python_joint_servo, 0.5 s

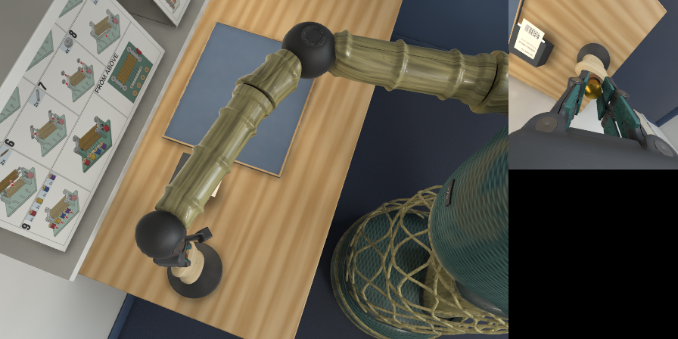R joints 94 -3 90 73 94 91 -121, 738 302 319, 1 0 -100, -29 96 0, 25. Torso joints 712. Base. Camera 527 401 1369, 10 -31 -95, -95 -30 0
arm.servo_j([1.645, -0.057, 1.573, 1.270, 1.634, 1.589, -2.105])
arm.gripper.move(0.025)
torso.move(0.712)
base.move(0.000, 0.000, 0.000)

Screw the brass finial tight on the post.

arm.servo_j([1.653, -0.056, 1.559, 1.269, 1.651, 1.573, -1.086])
arm.gripper.move(0.015)
torso.move(0.713)
